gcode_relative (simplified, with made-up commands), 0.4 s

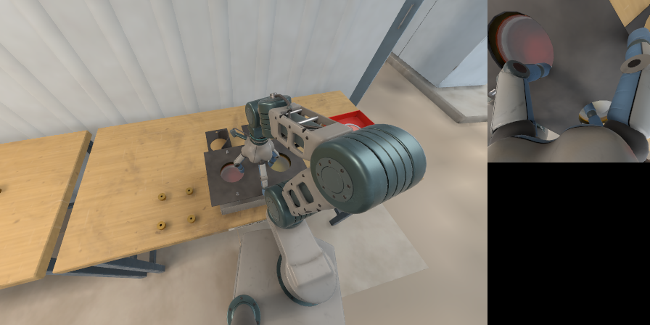R 385 174 121, 0 0 -100, 36 -93 0, 89, tips 0 -54 157, 119 0 142, 0 55 157, -118 0 143. Base. Head 7 55. Camera 12 173 685, 56 7 -82, 13 -99 0

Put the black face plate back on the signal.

G91 G1 X0.0 Y0.0 Z0.0 A0.0 B0.0 C0.0 S95.2
M100 (thumb) 0.0 -16.3 2.0
M100 (index) 4.5 0.0 -3.9
M100 (middle) 0.0 24.0 4.2
M100 (ring) -4.5 0.0 -4.3
